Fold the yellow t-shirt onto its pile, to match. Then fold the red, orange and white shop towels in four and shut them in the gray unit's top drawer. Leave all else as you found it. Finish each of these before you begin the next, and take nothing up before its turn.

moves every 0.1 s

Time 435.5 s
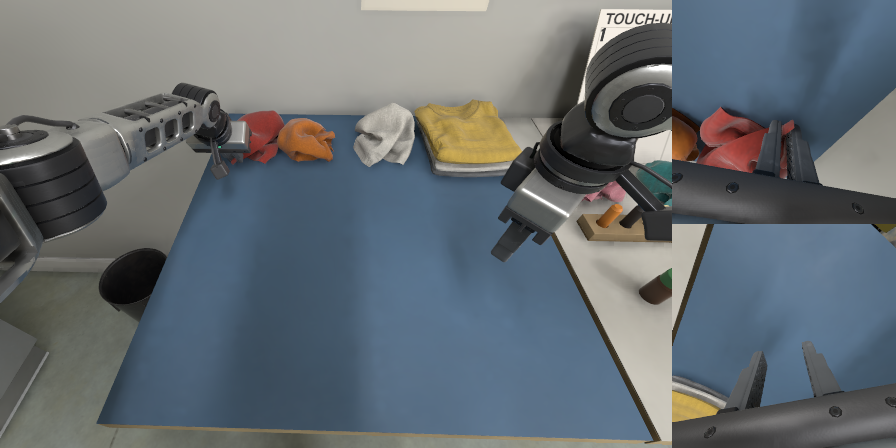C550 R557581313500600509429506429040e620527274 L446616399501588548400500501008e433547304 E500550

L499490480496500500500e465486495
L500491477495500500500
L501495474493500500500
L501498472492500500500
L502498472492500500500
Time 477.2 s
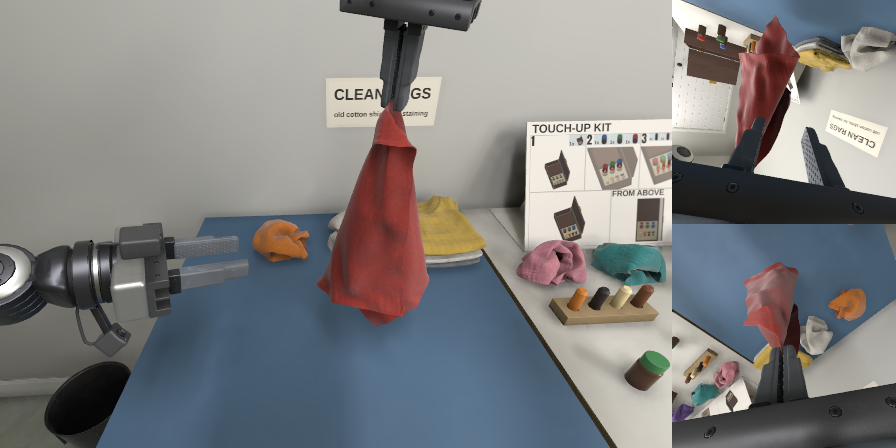C535 R517521339499598521410490543002e577495297 L473563328587521544455500589041e378548250 E495535

hold
hold
hold
hold
hold
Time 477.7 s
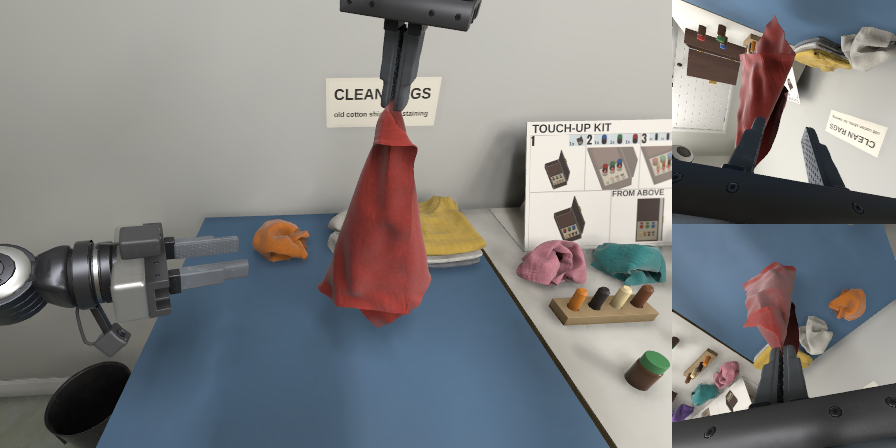C535 R517521339499598521410490543002e577495297 L473563328587521544455500589041e378548250 E495535

hold
hold
hold
hold
hold
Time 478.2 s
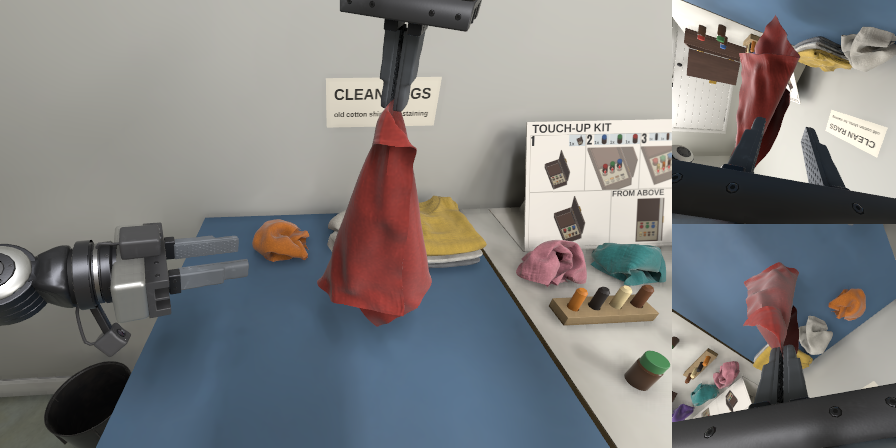C535 R517521339499598521410490543002e577495297 L473563328587521544455500589041e378548250 E495535

hold
hold
hold
hold
hold
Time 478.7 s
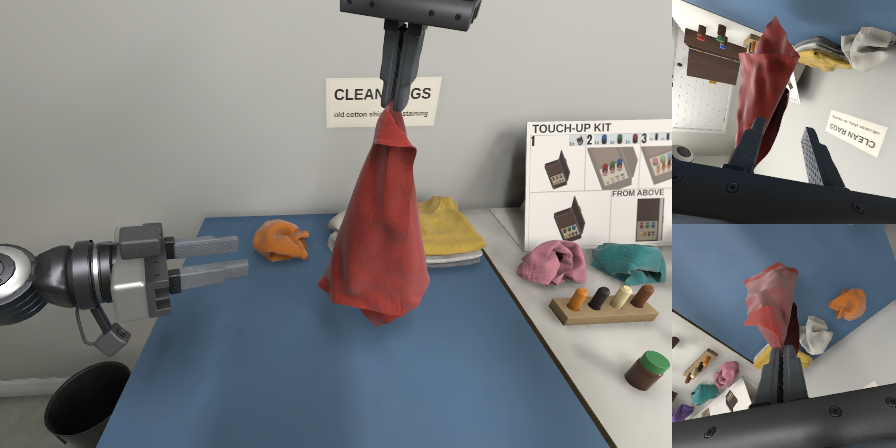C535 R517521339499598521410490543002e577495297 L473563328587521544455500589041e378548250 E495535

hold
hold
hold
hold
hold
hold
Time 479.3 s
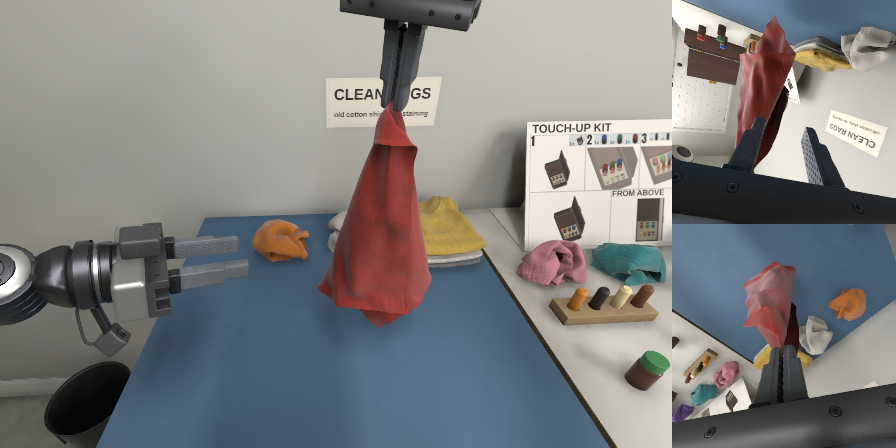C535 R517521339499598521410490543002e577495297 L473563328587521544455500589041e378548250 E495535

hold
hold
hold
hold
hold
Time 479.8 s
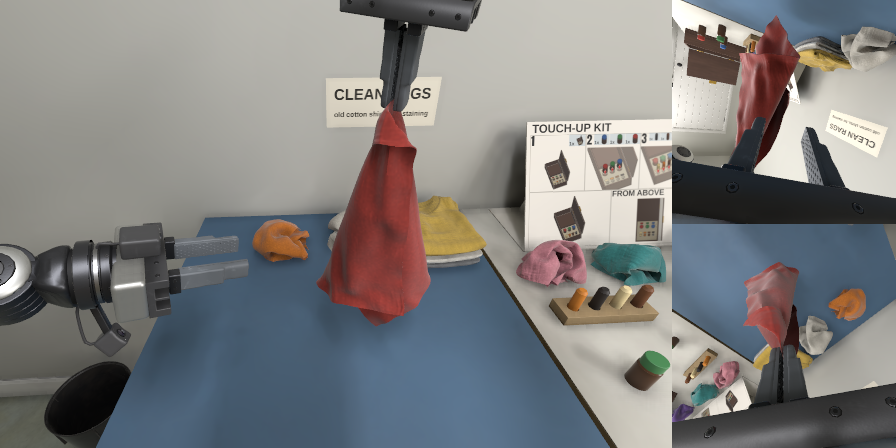C535 R517521339499598521410490543002e577495297 L473563328587521544455500589041e378548250 E495535

hold
hold
L512502509500503499496
L524504519500507498493
L529505523501509498500e523518536
L528504523501510498497e525516534
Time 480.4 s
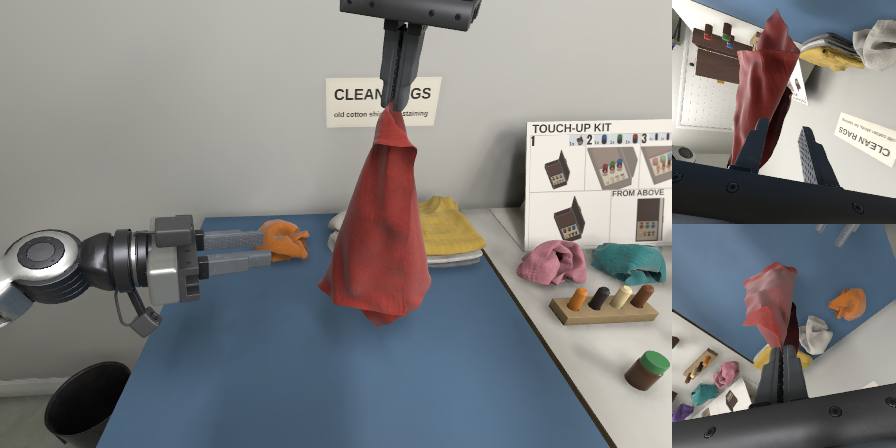C535 R517521339499598521410490543002e577495297 L481565335591519536463500593034e384554259 E495535

L528504522501510498500e528515533
L528504522501509497497e530514532
Re500498498 L527505522501509498500
L527505521501508498500
R500499500 L526503515500505499500
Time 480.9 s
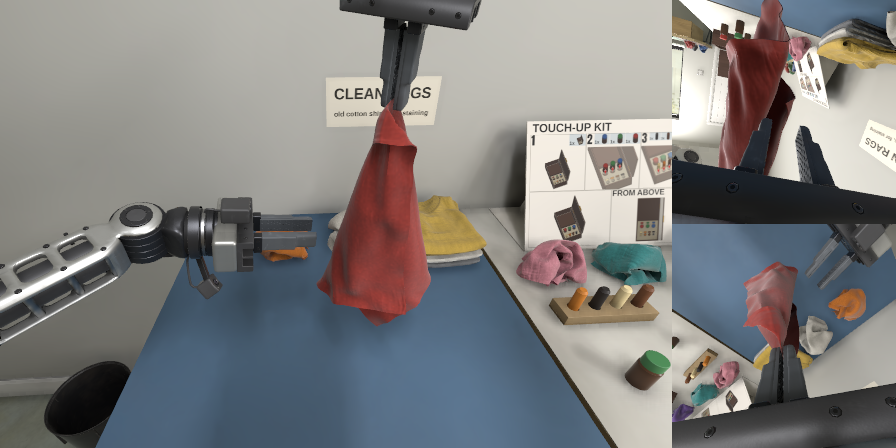C535 R517521339499598521410490543002e577494296 L496567346597514520480500598028e400561276 E495535

L525504509
L523503506
L523503505
L519503504
L514502503
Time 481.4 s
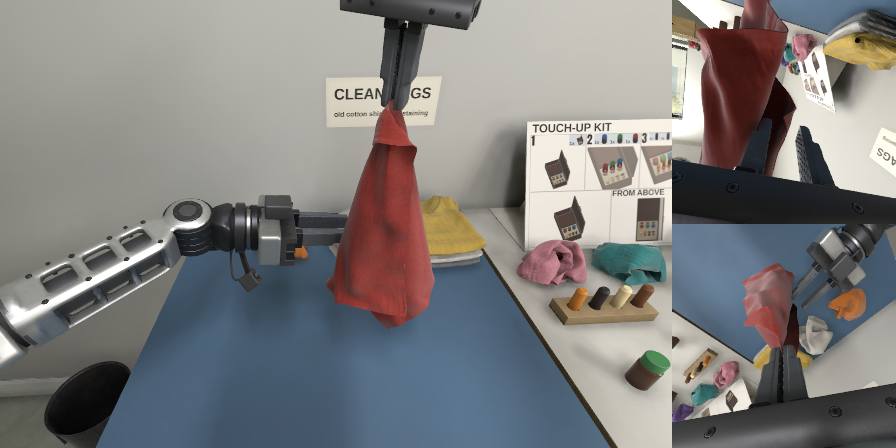C535 R517521339499598521410490543002e577494296 L508568350597514518481500598028e410562283 E495535

L511502503
L511502502
L512501502
L510501502
L506501501e504498503
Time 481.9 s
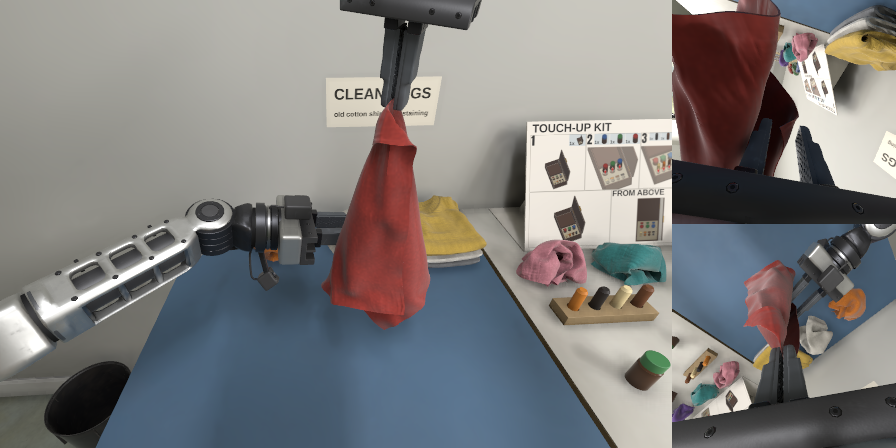C535 R517521339499598521410490543002e577494296 L514569351597514519481500598028e415563285 E495535

Le500497501
L500499500
hold
hold
hold
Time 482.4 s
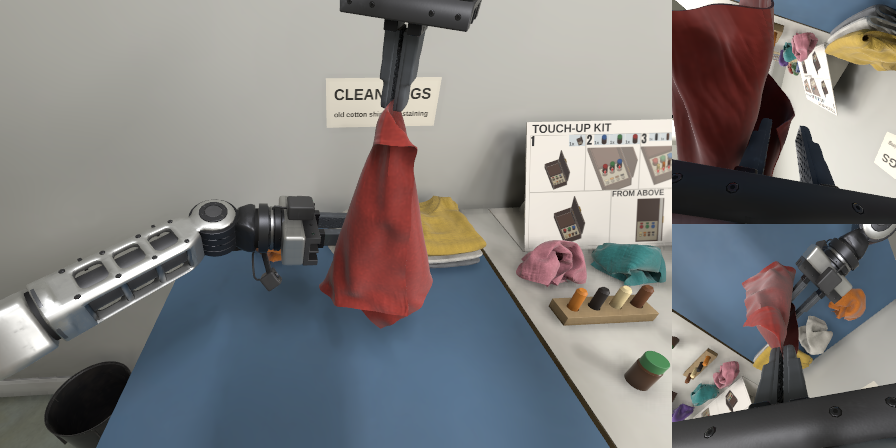C535 R517521339499598521410490543002e577494296 L515569351597514519481500598028e415562285 E495535

hold
hold
L501501500500500500492
L501501500500500500484
L501501500
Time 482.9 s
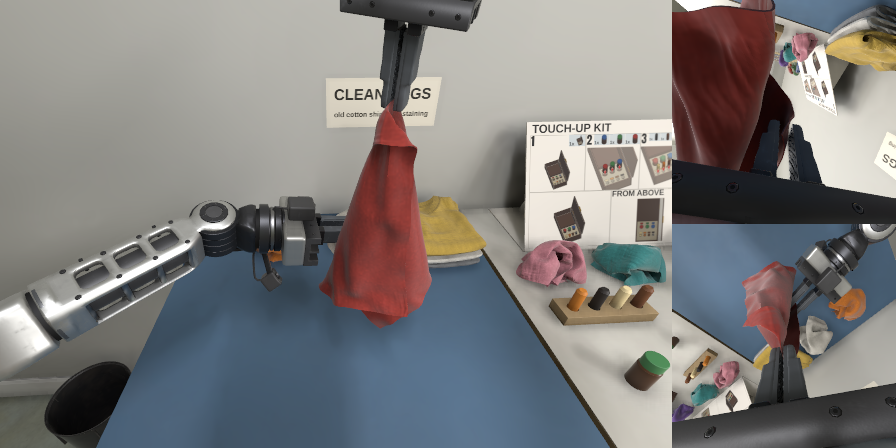C535 R517521339499598521410490543002e577494296 L515570351597514519481500598012e415563285 E495535

L501501500500500500488
hold
hold
hold
hold
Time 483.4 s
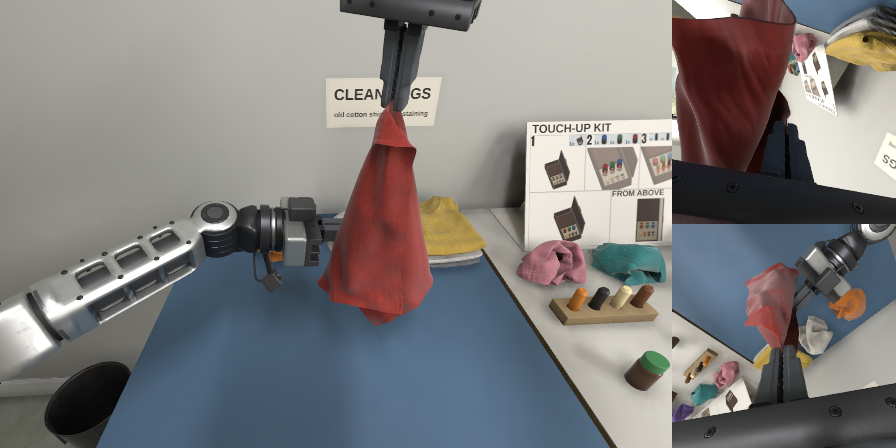C535 R517521339499598521410490543002e577494296 L515570351597514519481500598002e415563285 E495535

hold
hold
hold
R501501501500494499500 L496498500500501502500
R501502501500487499500 L491497499500501504500
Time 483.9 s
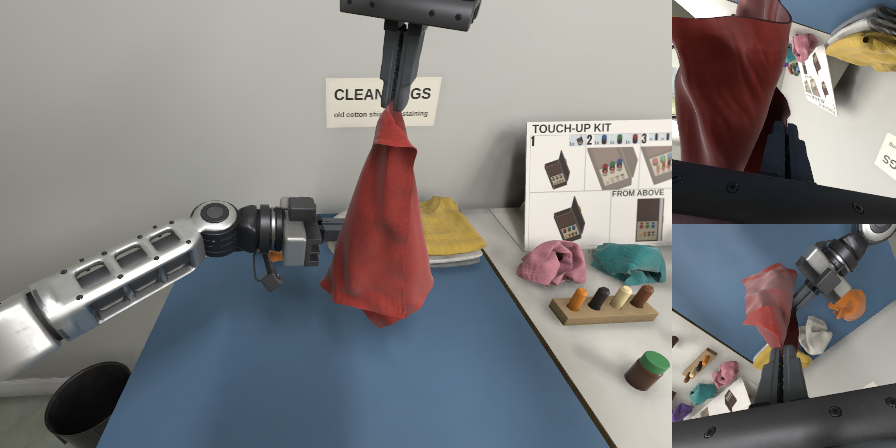C535 R517521339499598521409490540002e577494296 L514570351597515518482500598002e415562286 E495535

R501503502500484499500 L489496498499502506500
R501503502500484498500 L489496498499502506500
R501502501500485498500 L489497498499502506500
R501502501500485498500 L489497498499502506500
R501503501501484498500 L489496498499502506500
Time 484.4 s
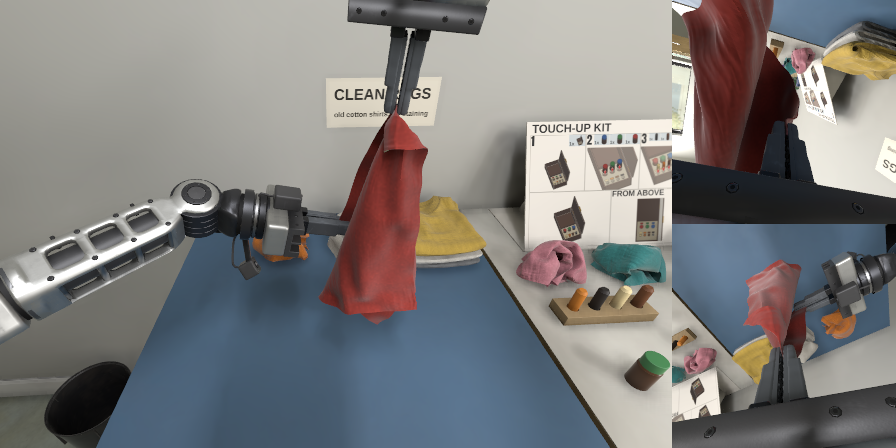C535 R518522340496598520401493513002e579497297 L509568350595526515485500599002e410555286 E495535

R501503502501484498500 L489497498499502506500
R501502502500484498500 L489497498499502505500
R501502501500485498500 L490496498500502505500
R502503501500485498500 L489497498499502506500e494485501
R502503501500484498500 L489497498499502506500
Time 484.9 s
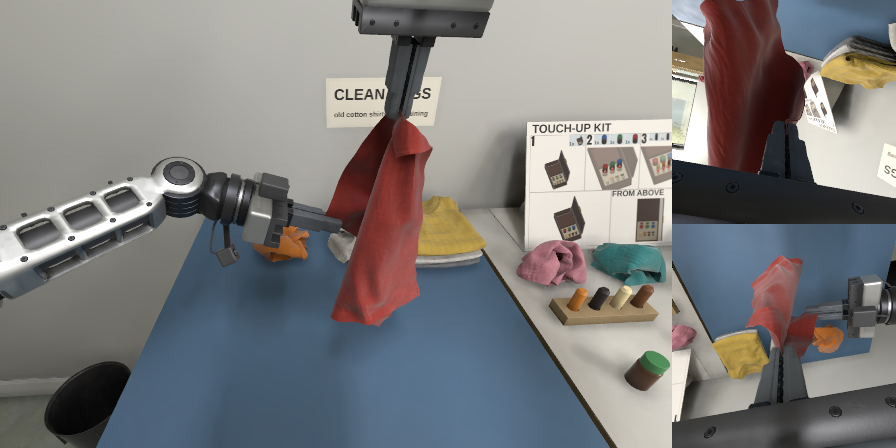C535 R519524341493598519401497483002e580499298 L503566349593536511488500599002e407549286 E495535

R501502502500484499500e503501499 L489496498499502506500
R501502502501485499500 L489496498499502506500
R501502501501485498500 L489496498500502506500
R501503501500484498500 L489497498499502505500
R501503501500484498500 L489497498499502505500
